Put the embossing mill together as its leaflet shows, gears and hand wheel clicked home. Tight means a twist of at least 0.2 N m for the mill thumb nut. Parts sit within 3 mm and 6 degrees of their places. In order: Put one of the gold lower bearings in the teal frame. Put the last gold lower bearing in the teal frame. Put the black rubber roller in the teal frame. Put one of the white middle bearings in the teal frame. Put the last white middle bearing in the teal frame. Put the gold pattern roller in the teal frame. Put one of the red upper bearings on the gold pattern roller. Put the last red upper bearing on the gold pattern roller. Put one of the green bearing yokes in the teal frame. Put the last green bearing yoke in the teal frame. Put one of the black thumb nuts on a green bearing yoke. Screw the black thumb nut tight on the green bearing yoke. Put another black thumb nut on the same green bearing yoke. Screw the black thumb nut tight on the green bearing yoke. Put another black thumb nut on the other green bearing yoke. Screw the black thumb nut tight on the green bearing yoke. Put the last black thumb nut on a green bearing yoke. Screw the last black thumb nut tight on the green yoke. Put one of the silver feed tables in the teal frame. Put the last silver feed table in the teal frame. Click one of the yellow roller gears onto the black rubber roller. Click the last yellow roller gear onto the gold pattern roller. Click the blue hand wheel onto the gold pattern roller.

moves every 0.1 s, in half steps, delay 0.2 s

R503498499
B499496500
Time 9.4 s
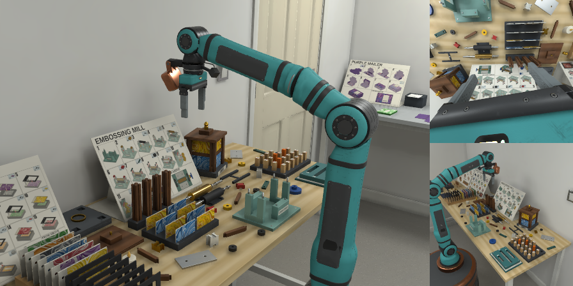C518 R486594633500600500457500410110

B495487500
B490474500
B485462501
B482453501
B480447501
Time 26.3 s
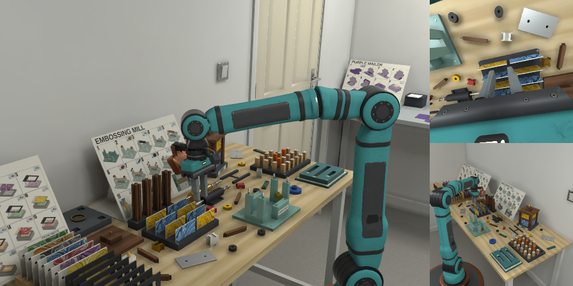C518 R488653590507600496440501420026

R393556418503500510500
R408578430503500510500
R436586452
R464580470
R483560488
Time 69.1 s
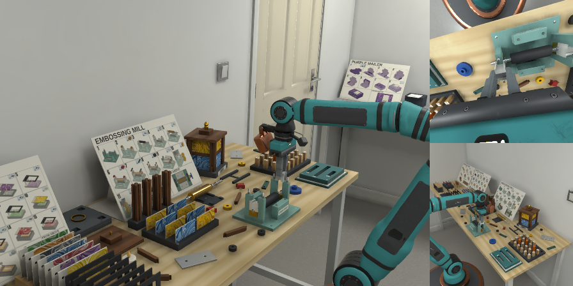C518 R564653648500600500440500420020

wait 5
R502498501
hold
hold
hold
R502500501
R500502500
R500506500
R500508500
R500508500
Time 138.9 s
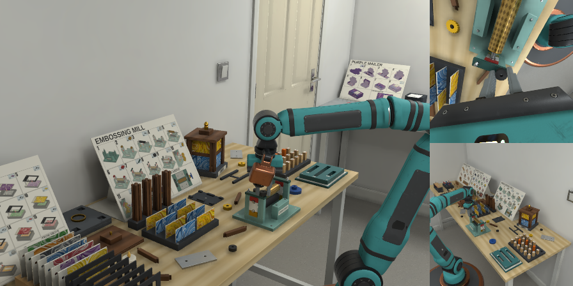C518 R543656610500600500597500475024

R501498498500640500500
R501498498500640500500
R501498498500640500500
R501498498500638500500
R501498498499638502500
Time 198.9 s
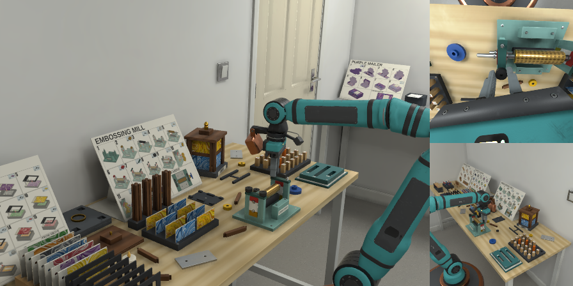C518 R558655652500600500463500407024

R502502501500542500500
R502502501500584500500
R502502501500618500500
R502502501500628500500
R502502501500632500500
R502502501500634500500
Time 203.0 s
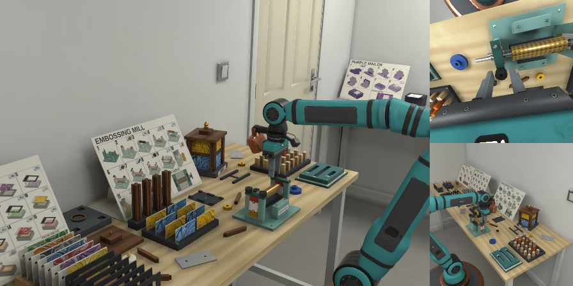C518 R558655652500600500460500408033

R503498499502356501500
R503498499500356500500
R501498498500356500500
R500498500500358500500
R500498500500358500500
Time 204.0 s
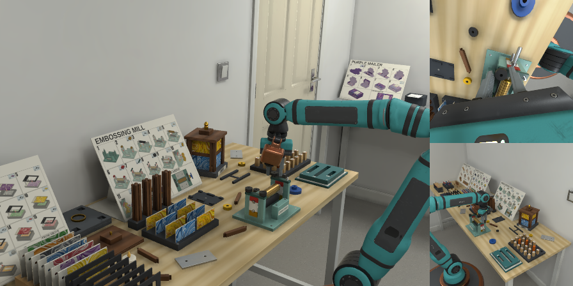C518 R558655652499600500600501507033

R501498498503404499500
R502500501500448500500
R502500501500480500500
R502498501500494500467
hold
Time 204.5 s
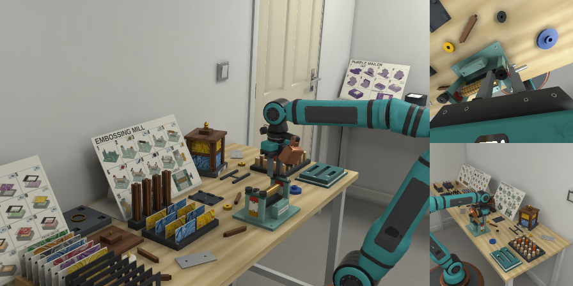C518 R558655652500600500576500565033

hold
R503498499
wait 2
R503498499500546500500
R503498499500592500500
R503498499500626500500
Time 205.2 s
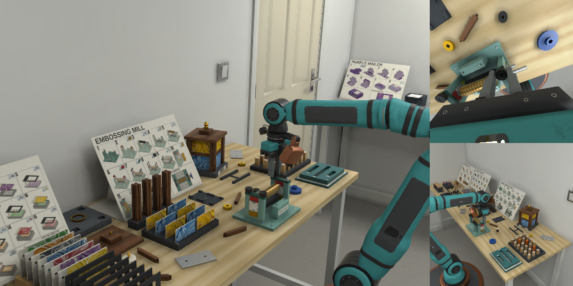C518 R558655652500600500579500562024

R503498499500638500500
R503498499500640500500
R503498499500642500500
R503498499499642502500
R503498499499642502500
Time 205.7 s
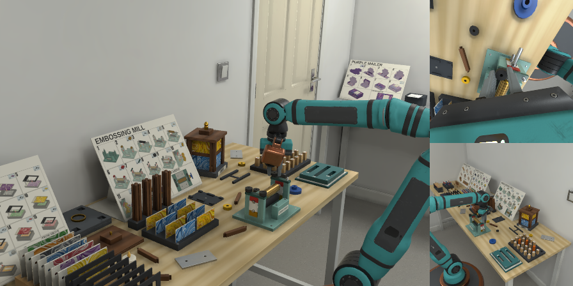C518 R558655652500600500596500472024

R501498498500642500500
R501498498500642500500
R501498498500642500500
R501498498499642502500
R500498500499642502500
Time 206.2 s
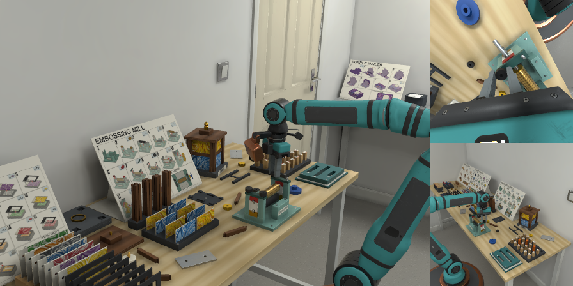C518 R558655652500600500516500401024

R500498500499642502500
R500498500499642502500
R500498500500642500500
R500498500500642500500
R502498501499642502500
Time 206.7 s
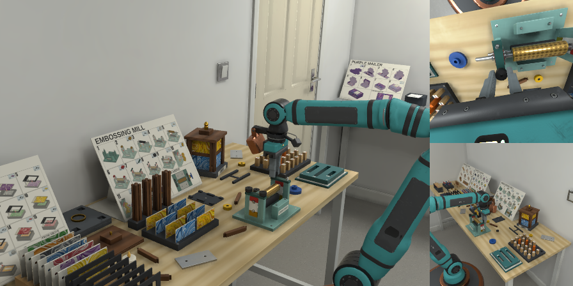C518 R558655652500600500431500428024

R502498501499642502500
R502498501499642502500
R502498501500642500500
R502498501500642500500
R502498501500642500500
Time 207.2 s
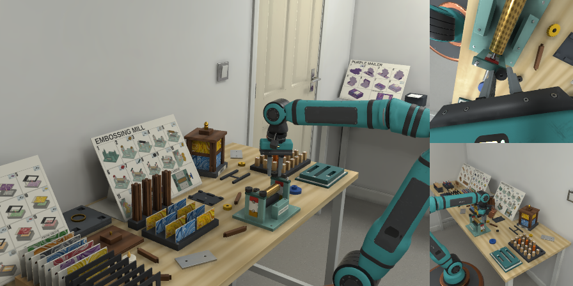C518 R558655652500600500402500521024

R502498501500642500500
R502498501500642500500
R502498501500642500500
R502498501499642502500
R502498501499634502500
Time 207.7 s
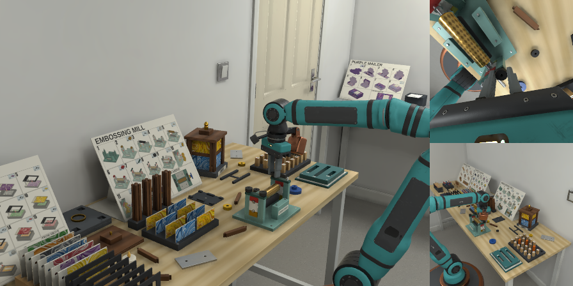C518 R558656652500600500476500597024

R503498499500602500500
R503498499500562500510
R503498499500530500509
hold
hold
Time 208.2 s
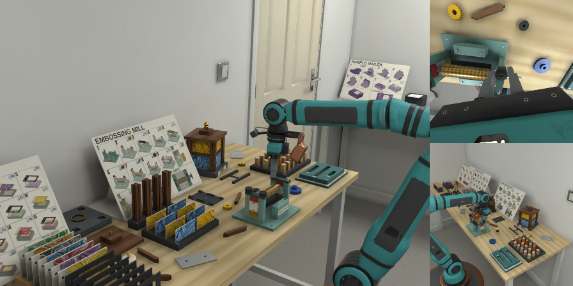C518 R558656652500600500533500594033

hold
hold
R502498501500454500500
R502498501500408500500
R502498501500372500500
R501498498500362500500
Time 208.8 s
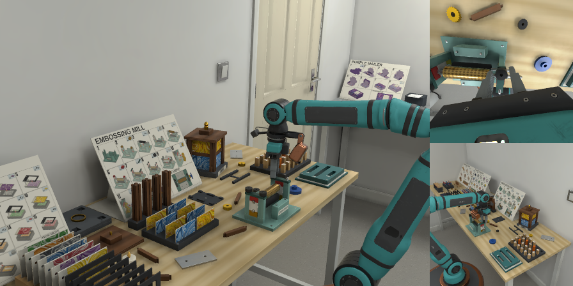C518 R558656652500600500522500598033

R501498498500358500500
R501498498500358500500
R503498499502356501500
R502498501502356501500
R503498499502356501500
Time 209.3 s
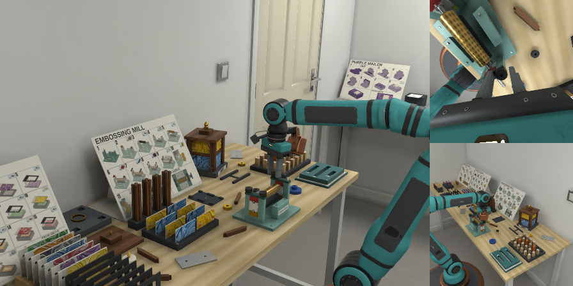C518 R558655652500600500430500572033

R502498501500358500500
R503500499500358500500
R502500501500358500500
R501498498502358501500
R501498498501358503500
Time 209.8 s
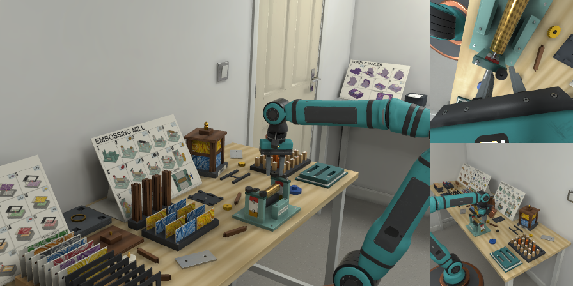C518 R558656652500600500403500477033

R503498499499356502500
R502498501500356500500
R502498501500356500500
R500498500500358500500
R503498499500358500500
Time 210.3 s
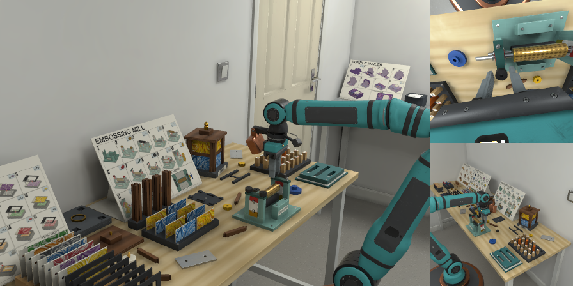C518 R558656652500600500469500405033

R503498499500358500500
R503498499500356500500
R500498500500356500500
R500498500500356500500
R500498500500358500500
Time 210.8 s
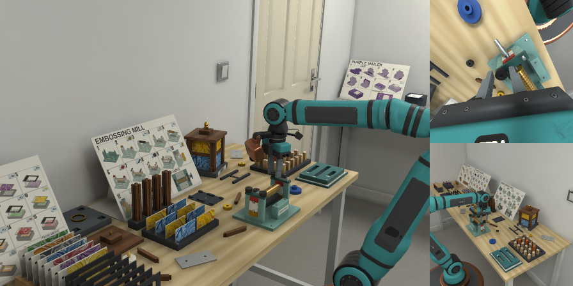C518 R558655652500600500566500425033

R503498499500358500500
R503498499500358500500
R503500499500358500500
R500500500500364500500
R500498500500402500500
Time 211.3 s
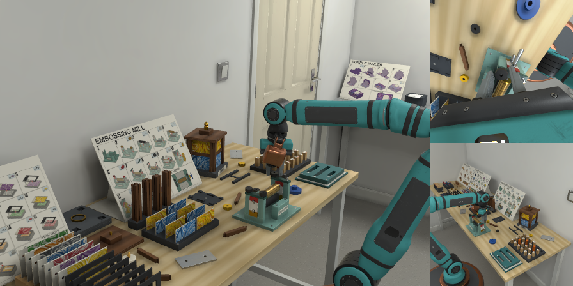C518 R558655652499600500599501517033

hold
hold
R503498499500494500467
hold
hold
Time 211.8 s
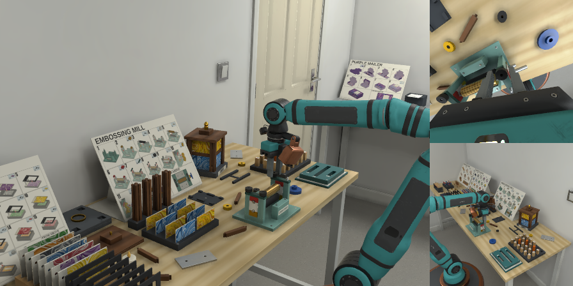C518 R558655652499600500576501565033

hold
hold
hold
R502500501500546500500
R502500501500592500500
R502500501500626500500
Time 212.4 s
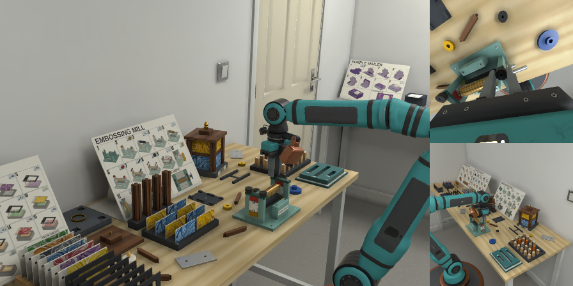C518 R558655652499600500579501561023

R503500499500638500500
R503500499500640500500
R503500499500642500500
R503500499498642499500
R503500499498642499500
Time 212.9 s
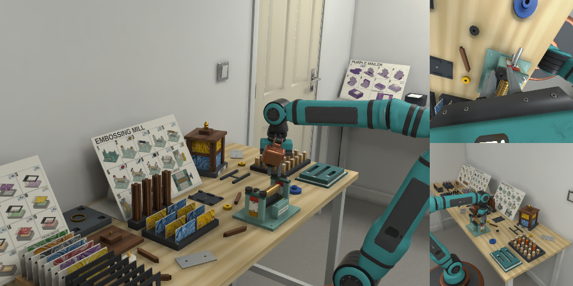C518 R558655652499600500596501471023

R503500499498642499500
R502500501498642499500
R502500501498642499500
R502500501500642500500
R502500501500642500500
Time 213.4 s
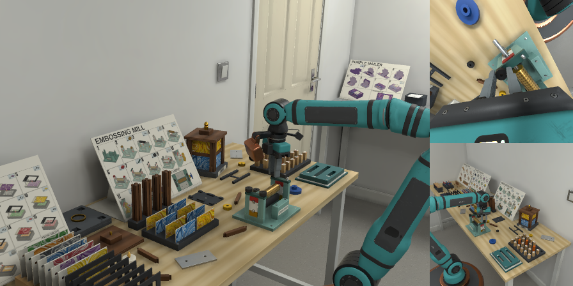C518 R558655652500600500525500403023

R503500499500642500500
R503500499500642500500
R502500501499642502500
R502500501499642502500
R502500501499642502500
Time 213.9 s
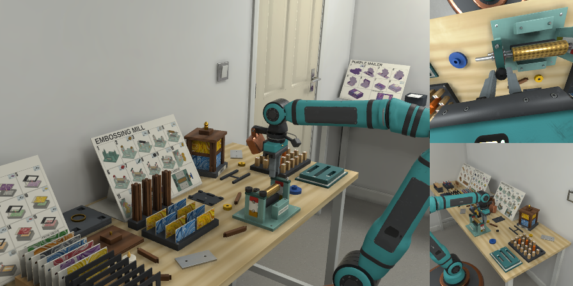C518 R558656652500600500431500428023

R502500501500642500500
R502500501500642500500
R502500501500642500500
R502500501500642500500
R502500501500642500500
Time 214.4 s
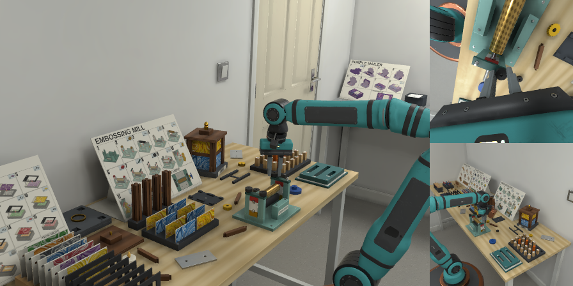C518 R558656652499600500405499531023

R502500501500642500500
R502500501500642500500
R502500501500642500500
R502500501498642499500
R503500499498634499500
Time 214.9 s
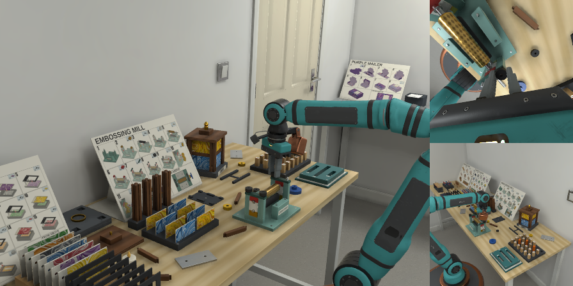C518 R558656652499600500467499594023

R503500499497602501500
R503500499497562501510
R502498501497530501500
hold
R500498500500502500500
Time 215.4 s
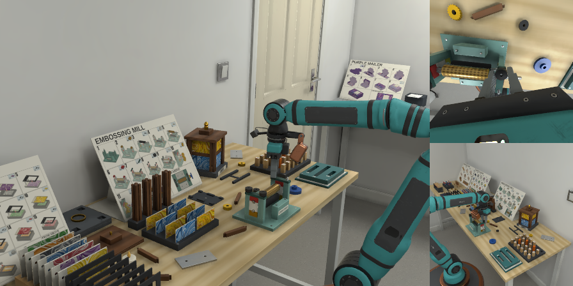C518 R558656652500600500533500594033

hold
hold
hold
R503498499500454500500
R503498499500410500500
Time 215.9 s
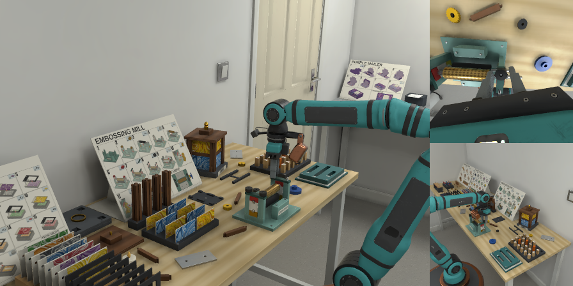C518 R558656652500600500534500594033

R503498499500374500500
R501498498500362500500
R500498500502358501500
R500498500502356501500
R503498499502356501500
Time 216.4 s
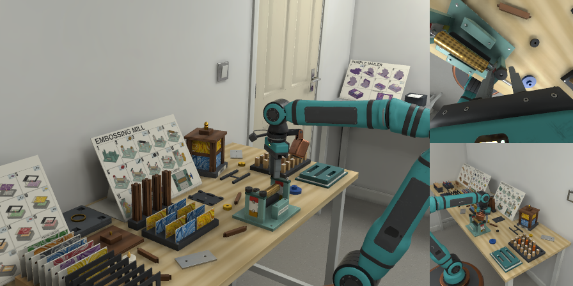C518 R558656652500600500447500585033

R503498499500356500500
R503498499500358500500
R502498501500358500500
R502498501502358501500
R503498499502358501500
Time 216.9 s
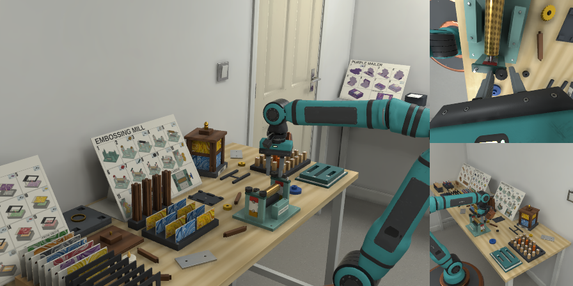C518 R558656652500600500400500498033

R501498498502356501500
R501498498500356500500
R500498500500356500500
R502498501500358500500
R503498499500358500500
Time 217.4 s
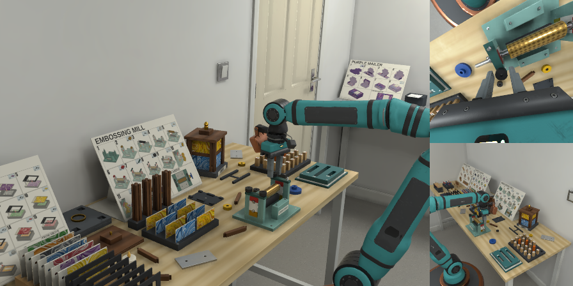C518 R558656652500600500442500419033

R503500499500358500500
R503500499500356500500
R502498501500356500500
R500498500500358500500
R500498500500358500500
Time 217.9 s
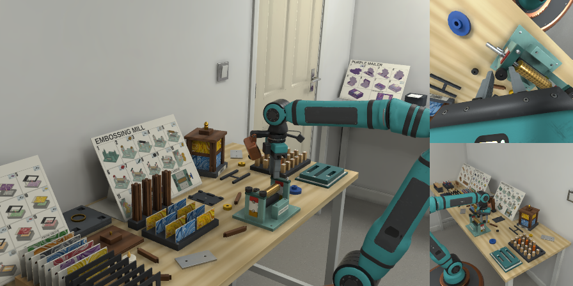C518 R558656652500600501539501408033

R500498500500358500500
R503498499500356500500
R503498499500356500500
R503498499500356500500
R500498500501358498500
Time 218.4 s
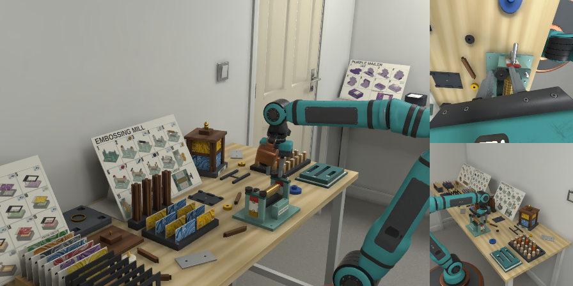C518 R558656652499600500599501486033

R500498500501366498500
R500498500501404498500
R503500499500446500500
hold
R503498499500494500467
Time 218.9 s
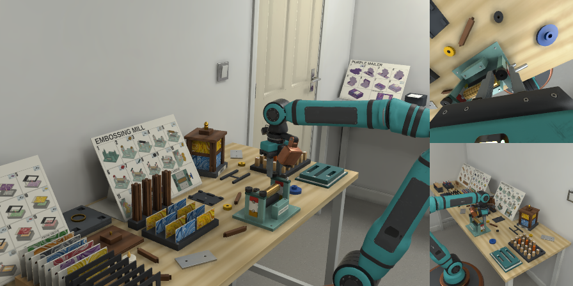C518 R558656652500600500578500563033

hold
hold
hold
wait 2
R502498501500546500500
R502498501500590500500
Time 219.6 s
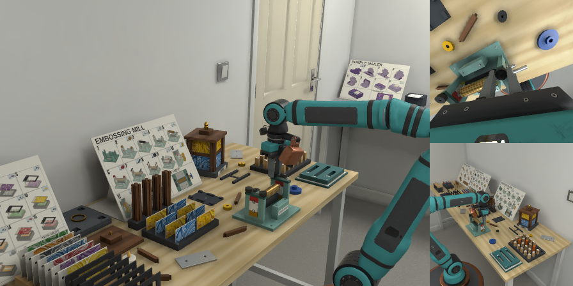C518 R558656652500600500576500565024

R502498501500624500500
R502498501500634500500
R502498501500638500500
R502498501500638500500
R502498501500640500500
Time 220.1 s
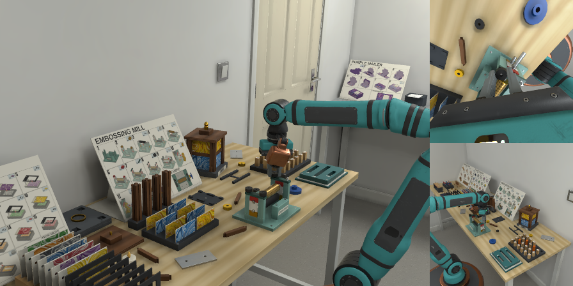C518 R558656652500600500600500493024

R502498501500640500500
R502498501500640500500
R502498501500640500500
R502498501500640500500
R502498501500640500500
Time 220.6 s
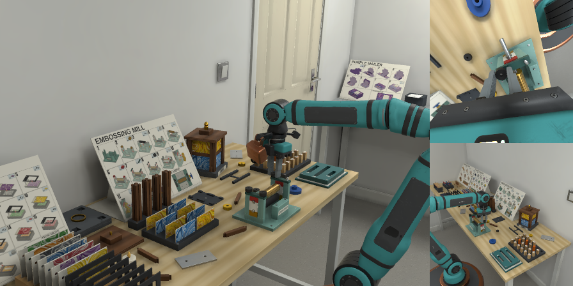C518 R558656652500600500539500408024

R502498501500638500500
R503498499500638500500
R503498499500638500500
R503498499500638500500
R503498499500638500500
